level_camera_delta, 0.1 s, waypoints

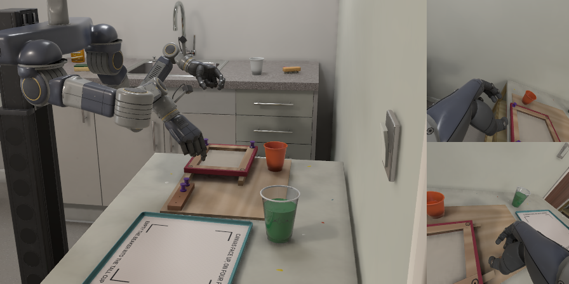R -56 544 1516, 24 95 20, 62 1 -79, 17, tips 15 24 125, 15 70 125, 6 44 74, -10 40 66, -22 39 60. L -12 418 1929, 20 56 -81, -97 1 -24, 42, tips 15 -18 124, 24 -75 126, 6 -75 125, -10 -40 66, -21 -39 59. Base. Camera 646, -1 31 95, 100 2 0

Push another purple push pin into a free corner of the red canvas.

R459508435492507510502t500499499i500500500m500499500r500500499l500500500 L500501500501500501501t500500500i500500500m500499500r500500499l500500500 B500500500
